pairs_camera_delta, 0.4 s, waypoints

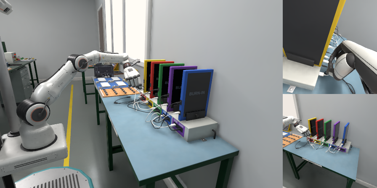R -12 -33 1218, 31 92 24, 25 17 -95, 0, tips 22 58 153, 26 75 157, 9 64 89, -14 61 80, -32 60 72. Base. Camera 452, 2 -95 -30

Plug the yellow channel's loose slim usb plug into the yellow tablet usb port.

position x=-1 y=+2 z=-4 rotation rx=-0.4 ry=-0.5 rz=+0.2 grip=+2 thumb thumb_x=+3 thumb_y=-9 thumb_z=+1 index index_x=-1 index_y=+9 index_z=+0 middle middle_x=-1 middle_y=-2 middle_z=+11 ring ring_x=+0 ring_y=-4 ring_z=+10 little little_x=+1 little_y=-4 little_z=+8 | base forward=+1 left=+0 turn_left=+0.0
